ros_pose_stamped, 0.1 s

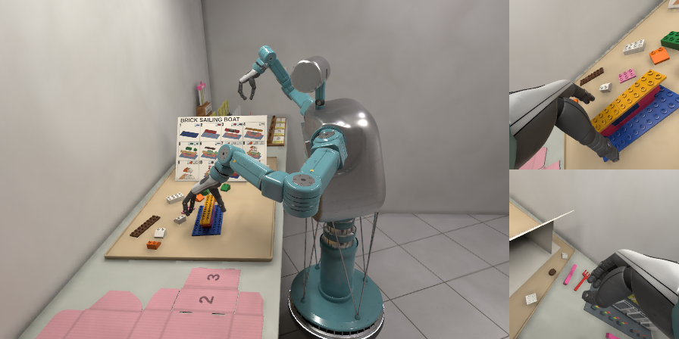R 426 -349 324, -1 0 -100, 99 -14 -1, 16, tips 15 31 124, 21 63 125, 4 62 125. L 512 332 76, 0 0 -100, -99 -10 0, 96, tips 15 12 123, 21 -102 125, 4 -107 125. Base. Camera 241 1240 617, 10 -91 -40, -100 -8 -5
right_pose: {position: {x: 0.4259, y: -0.3490, z: 0.3243}, orientation: {x: -0.755, y: -0.656, z: 0.002, w: 0.002}}
right_gripper: {position: 0.0165}
right_thumb: {thumb_x: 0.0153, thumb_y: 0.0311, thumb_z: 0.1243}
right_index: {index_x: 0.0208, index_y: 0.0627, index_z: 0.1250}
right_middle: {middle_x: 0.0042, middle_y: 0.0624, middle_z: 0.1251}
left_pose: {position: {x: 0.5125, y: 0.3316, z: 0.0758}, orientation: {x: 0.742, y: -0.671, z: 0.001, w: 0.001}}
left_gripper: {position: 0.0960}
left_thumb: {thumb_x: 0.0150, thumb_y: 0.0125, thumb_z: 0.1229}
left_index: {index_x: 0.0207, index_y: -0.1019, index_z: 0.1254}
left_middle: {middle_x: 0.0044, middle_y: -0.1065, middle_z: 0.1252}
base: {forward: 0.0000, left: 0.0000, turn_left: 0.000}

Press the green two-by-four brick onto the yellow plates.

right_pose: {position: {x: 0.4260, y: -0.3490, z: 0.3242}, orientation: {x: -0.755, y: -0.656, z: 0.002, w: 0.002}}
right_thumb: {thumb_x: 0.0152, thumb_y: 0.0313, thumb_z: 0.1242}
right_index: {index_x: 0.0208, index_y: 0.0633, index_z: 0.1249}
right_middle: {middle_x: 0.0042, middle_y: 0.0632, middle_z: 0.1250}
left_pose: {position: {x: 0.5128, y: 0.3302, z: 0.0792}, orientation: {x: 0.739, y: -0.674, z: 0.001, w: 0.001}}
left_thumb: {thumb_x: 0.0151, thumb_y: 0.0085, thumb_z: 0.1235}
left_index: {index_x: 0.0213, index_y: -0.1040, index_z: 0.1246}
left_middle: {middle_x: 0.0044, middle_y: -0.1052, middle_z: 0.1251}
base: {forward: -0.0001, left: 0.0001, turn_left: 0.000}
